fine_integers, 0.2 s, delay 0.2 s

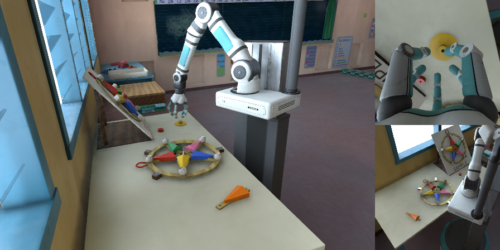R 151 -462 75, 3 -14 -99, 35 93 -12, 56, tips 0 -36 147, 35 -11 146, 21 29 146, -21 29 147, -34 -11 147. Base. Camera 1074 771 610, -58 -72 -37, -76 64 -5
15056,-46237,7497,5387,30346,-2069,5641,0,-3649,14699,3472,-1148,14607,2111,2901,14647,-2131,2933,14662,-3412,-1094,14651,0,0,0

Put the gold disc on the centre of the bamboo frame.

13800,-46351,4451,5471,30828,-573,4090,0,-2651,14700,2809,-886,14684,1639,2264,14652,-1655,2293,14665,-2639,-875,14656,-3,9,0
